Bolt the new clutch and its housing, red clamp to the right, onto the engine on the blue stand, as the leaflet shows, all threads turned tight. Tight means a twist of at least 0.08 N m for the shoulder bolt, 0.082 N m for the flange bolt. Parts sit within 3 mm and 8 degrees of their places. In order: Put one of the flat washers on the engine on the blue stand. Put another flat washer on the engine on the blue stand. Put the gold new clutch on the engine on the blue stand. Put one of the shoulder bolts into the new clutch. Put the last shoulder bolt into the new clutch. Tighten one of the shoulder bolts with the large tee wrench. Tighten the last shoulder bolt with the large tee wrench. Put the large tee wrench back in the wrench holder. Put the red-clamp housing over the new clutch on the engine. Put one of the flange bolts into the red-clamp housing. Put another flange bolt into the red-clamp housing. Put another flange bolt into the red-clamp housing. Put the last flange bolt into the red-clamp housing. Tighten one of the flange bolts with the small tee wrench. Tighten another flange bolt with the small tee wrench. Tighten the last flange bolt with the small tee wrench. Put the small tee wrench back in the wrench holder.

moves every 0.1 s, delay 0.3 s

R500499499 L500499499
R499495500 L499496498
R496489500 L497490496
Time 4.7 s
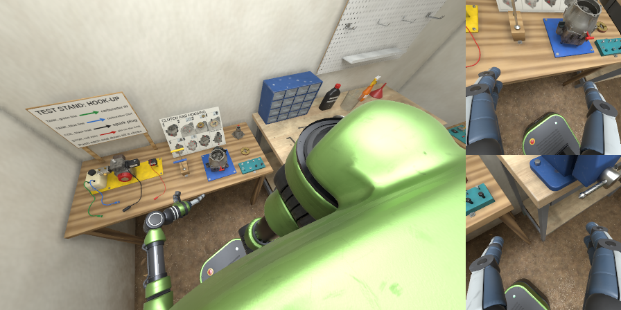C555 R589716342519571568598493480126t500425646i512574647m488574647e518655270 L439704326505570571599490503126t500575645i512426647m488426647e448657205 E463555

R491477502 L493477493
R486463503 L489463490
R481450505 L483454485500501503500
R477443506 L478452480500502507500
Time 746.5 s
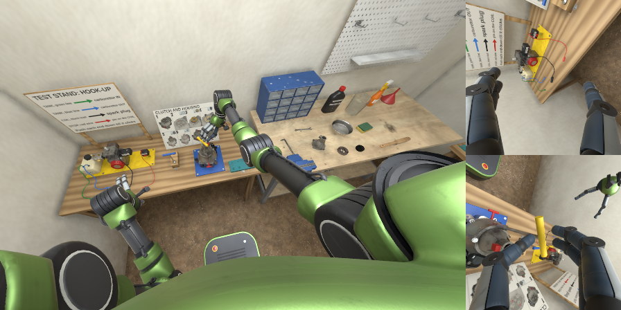C558 R461670383444559441459419458026t500478645i512521646m488521646e519616328 L383671310453565560539576449126t500575645i512426647m488426647e451655222 E488558

R498503495t500504500i500496500m500496500
Ri500496500m500496500
Rt500504500i500496500m500496500
Rt500504500i500496500m500495500
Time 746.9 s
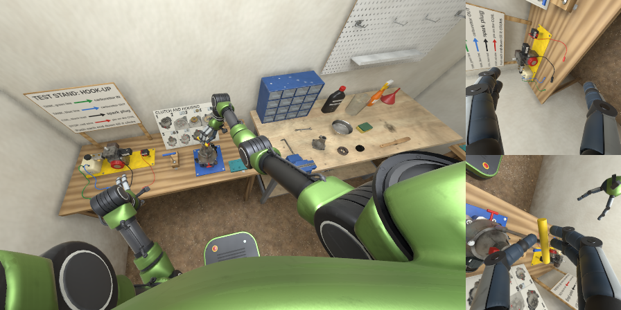C558 R459672381444559442459419457019t500482645i512518646m488518646e518617327 L383671310453565560539576449126t500575645i512426647m488426647e451655222 E488558

Ri500496500m500495500
Rt500499500i500501500m500499500
Rt500509496i500493497m500492497
Rt500519491i500485494m500485493
Rt500526485i500480490m500479489
Rt500525486i500481491m500480490
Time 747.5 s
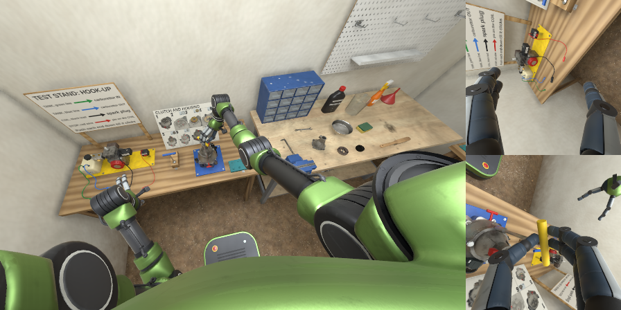C558 R459673381444559442459419457012t500485645i512514647m488513647e518617327 L383671310453565560539576449126t500575645i512426647m488426647e451655222 E488558

Ri500481491
Rt500524487
hold
hold
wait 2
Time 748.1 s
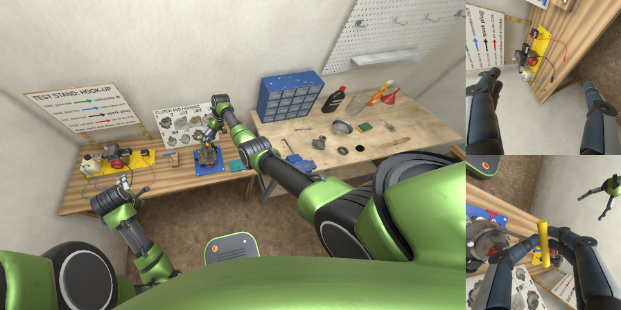C558 R459673380444559442459419457007t500488644i512512645m488512646e518617327 L383671310453565560539576449126t500575645i512426647m488426647e451655222 E488558

R501498498
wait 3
R501499498
R500499498501500500500t500518491i500485494m500485493
R500500497501500499500t500506497i500495498m500495498
R499500497502500499500t500499500i500501500m500501500
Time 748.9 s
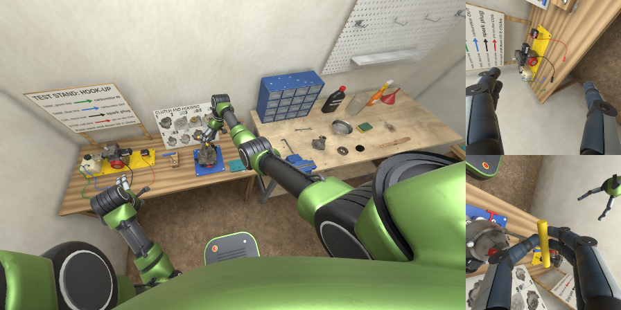C558 R459673380444559442459419457007t500488644i512512645m488512646e518618326 L383671310453565560539576449126t500575645i512426647m488426647e451655222 E488558

R500500497501500499500t500498500i500502500m500502500
Rt500497500i500503500m500503500
hold
hold
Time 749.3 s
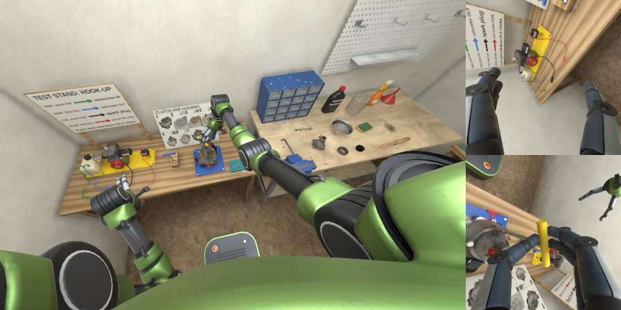C558 R458673380445561443458420456011t500486644i512514646m488514646e518619325 L383671310453565560539576449126t500575645i512426647m488426647e451655222 E488558

Ri500502500m500503500
Rt500498501i500502500
R502498500499500501500t500497501i500503500m500503500
R503497500
R503496500498500502500t500498501i500502501
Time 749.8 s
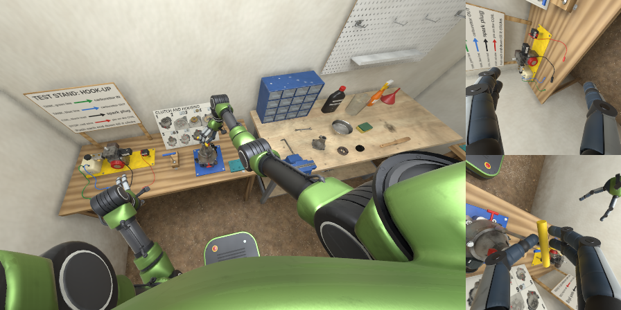C558 R459673380445561443458421456016t500484644i512516646m488517646e518619325 L383671310453565560539576449126t500575645i512426647m488426647e451655222 E488558

R502496500
hold
hold
hold
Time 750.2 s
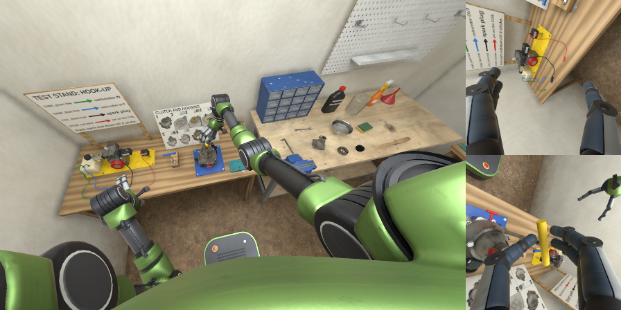C558 R459672380444559442459419457021t500481645i512519646m488519646e519618326 L383671310453565560539576449126t500575645i512426647m488426647e451655222 E488558

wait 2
Rt500501500i500498500m500499501
Rt500505500i500494500m500496501
Rm500496500
Rt500505500i500494500m500494500
Rt500505500i500494500m500494500
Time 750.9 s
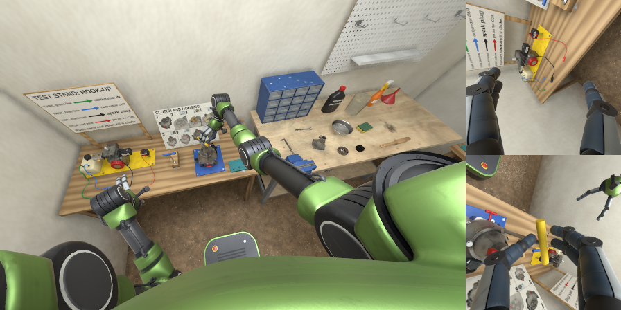C558 R459672380444558441460419458022t500480645i512519647m488519646e519617327 L383671310453565560539576449126t500575645i512426647m488426647e451655222 E488558

Rt500505500i500494500m500495500
Rt500502499i500497499m500498499
Rt500512494i500489495m500490495
Rt500522487i500481490m500482491
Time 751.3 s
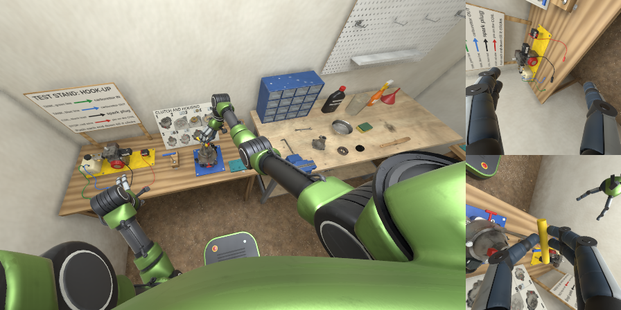C558 R459672380444558441460419458011t500486646i512513648m488513647e519617327 L383671310453565560539576449126t500575645i512426647m488426647e451655222 E488558

Rt500527484i500478488m500479489
Rt500526485i500478489m500479490
Rt500524487
hold
hold
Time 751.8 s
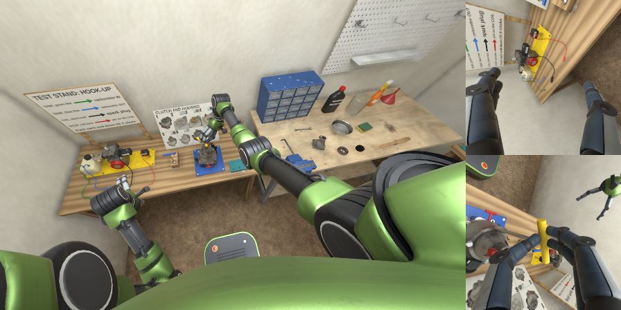C558 R459672380444558441460419458006t500489644i512512647m488512646e519617327 L383671310453565560539576449126t500575645i512426647m488426647e451655222 E488558

Rt500516493i500485493m500486494
Rt500504499i500496499m500496499
Rt500499500i500501500m500501500
Rt500498500i500502500m500502500
Rt500497499i500503499m500503499
Rt500496500i500504500m500504500
Ri500503500m500503500
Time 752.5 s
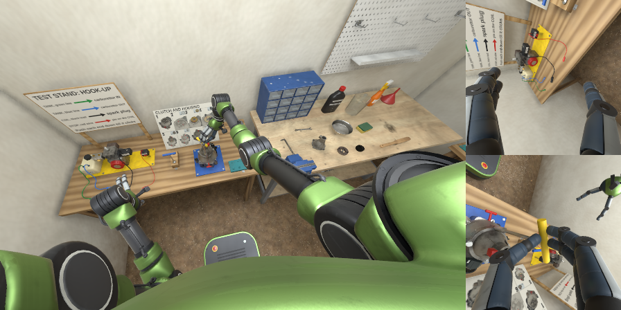C558 R459672380444558441460419458011t500487644i512514647m488515647e519617327 L383671310453565560539576449126t500575645i512426647m488426647e451655222 E488558

Ri500504500m500503500
Rt500498501i500502500
Rt500497501
hold
Rt500498501
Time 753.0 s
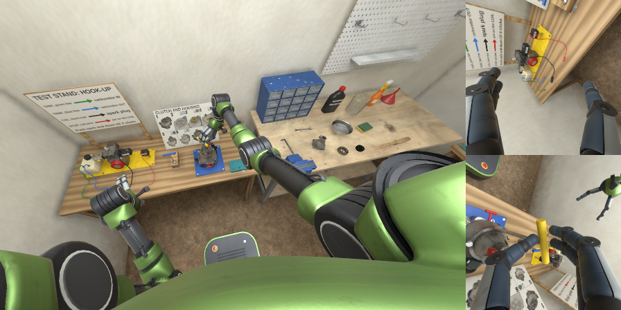C558 R459672380444558441460419458017t500483644i512518647m488518647e519617327 L383671310453565560539576449126t500575645i512426647m488426647e451655222 E488558

hold
hold
R502500499
R502500499500499500500
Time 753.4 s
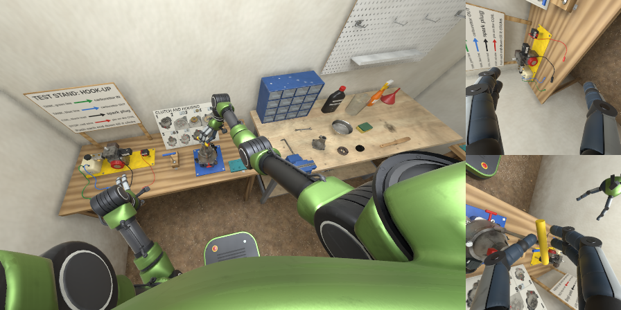C558 R459672380444558441460419458021t500481645i512519647m488519646e519617327 L383671310453565560539576449126t500575645i512426647m488426647e451655222 E488558

hold
R501500498500498500500
R501500498
hold
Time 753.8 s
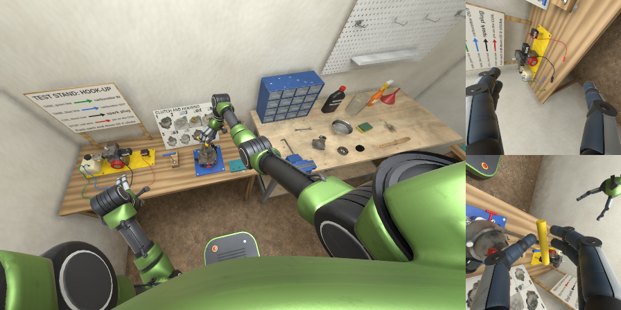C558 R459672381444558441460419457022t500480646i512519647m488519646e519617327 L383671310453565560539576449126t500575645i512426647m488426647e451655222 E488558

hold
Rt500502500i500497500m500499500
Rt500505500i500494500m500496500
Rt500505500
Rt500505500i500494500m500496500
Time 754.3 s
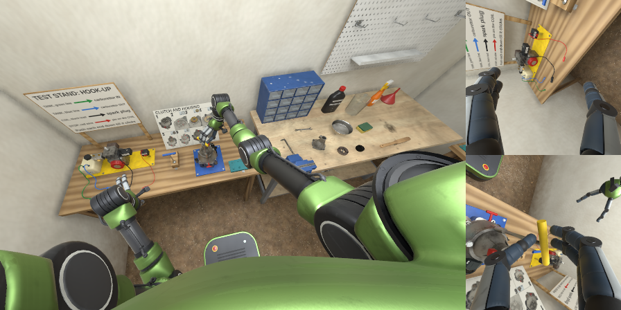C558 R459672380445558440461419457022t500480646i512519647m488519646e518616327 L383671310453565560539576449126t500575645i512426647m488426647e451655222 E488558

Rt500505500i500494500m500496500
Rt500501500i500499499m500496500
Rm500498500
Rt500509496i500491496m500495498
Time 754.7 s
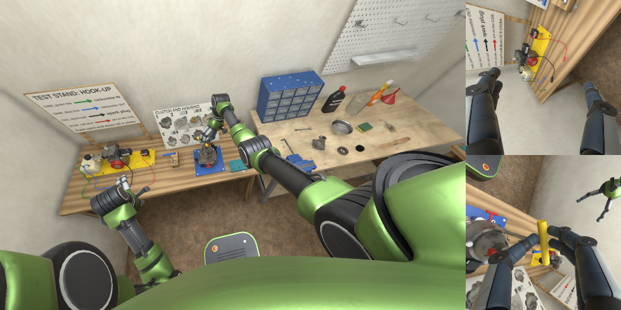C558 R459672380445558440461419457012t500485646i512513648m488515646e518616327 L383671310453565560539576449126t500575645i512426647m488426647e451655222 E488558

Rt500520490i500483493m500487494
Rt500528484i500476489m500480490
Rm500480490
hold
hold
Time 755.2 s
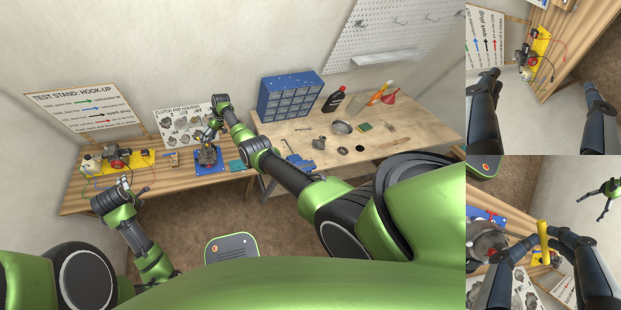C558 R459672380445558440461419457009t500487645i512512646m488513646e518616327 L383671310453565560539576449126t500575645i512426647m488426647e451655222 E488558

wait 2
R501499498500505499500
R501499497500511499500
R501500495501520499500
R501499494501528500500
R500500492501535500500
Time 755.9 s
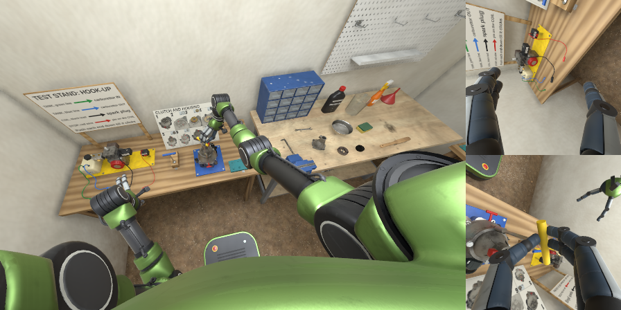C558 R459672380444559442459419458008t500488644i512512646m488513646e518617327 L383671310453565560539576449126t500575645i512426647m488426647e451655222 E488558

R499500492500541501500
R498500491500545501500
R497500492500547501500
R495500492500549500500
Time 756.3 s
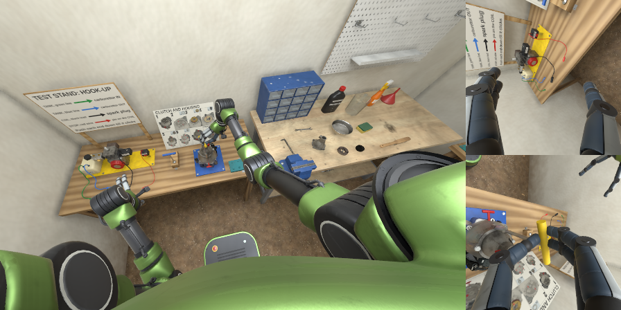C558 R458672379428560464447420473008t500488644i512512646m488513646e523629317 L383671310453565560539576449126t500575645i512426647m488426647e451655222 E488558

R494500493500549500500
R494500494500550500500
R493500495500550501500
R493500497500550501500
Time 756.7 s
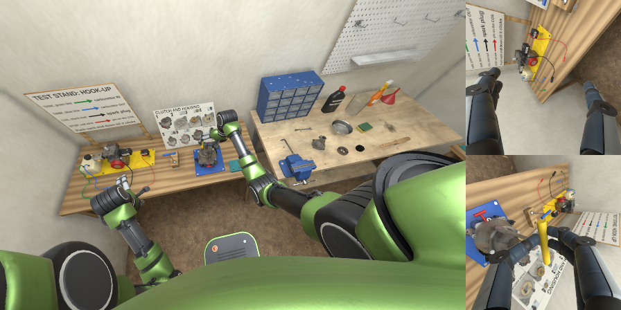C558 R457673378420560507441420505008t500488644i512512646m488513646e528642301 L383671310453565560539576449126t500575645i512426647m488426647e451655222 E488558

R493500498501550500500
R493500499501550500500
R493500500501550500500
R493500501500550501500
